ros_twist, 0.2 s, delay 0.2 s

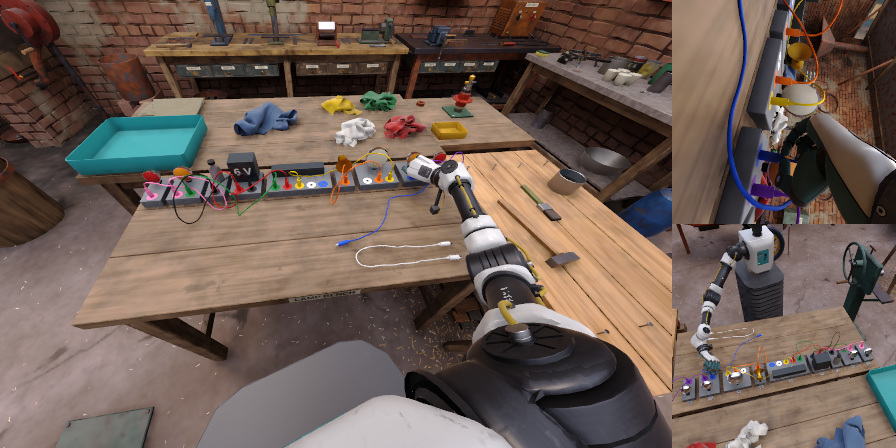R 627 -600 865, 72 -49 -48, 63 75 18, 0, tips 16 37 105, 20 55 107, 6 44 65, -10 40 58, -21 40 52. Base. Camera 96 -33 1391, 57 -27 -77, -39 -92 3

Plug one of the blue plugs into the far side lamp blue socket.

twist: {linear: {x: 0.003, y: -0.004, z: -0.001}, angular: {x: 0.00, y: 0.00, z: 0.00}}
gripper: {position: 0.000}
thumb: {thumb_x: 0.000, thumb_y: 0.000, thumb_z: 0.000}
index: {index_x: 0.000, index_y: 0.000, index_z: 0.000}
middle: {middle_x: 0.000, middle_y: 0.000, middle_z: 0.000}
ring: {ring_x: 0.004, ring_y: 0.006, ring_z: -0.004}
little: {little_x: 0.000, little_y: 0.000, little_z: 0.000}
cmd_vel: {linear: {x: 0.000, y: 0.000}, angular: {z: 0.00}}
